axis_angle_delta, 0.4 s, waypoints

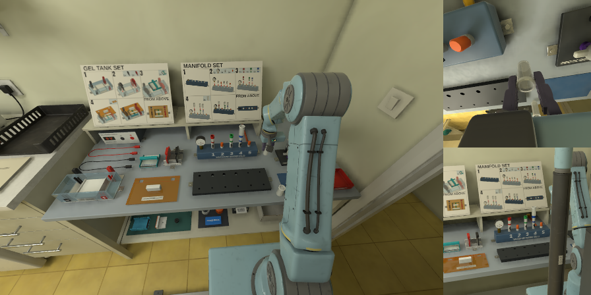R 560 -71 93, 1 0 -100, 1 -100 0, 26. Base. Head -4 44. Camera 22 179 636, 72 -5 -70, -7 -100 0

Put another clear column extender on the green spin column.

position: 0.5 1.3 9.2; rotation: 0.00 0.19 0.98 2.6; gripper: 0.0
base: 0.0 0.0 0.0
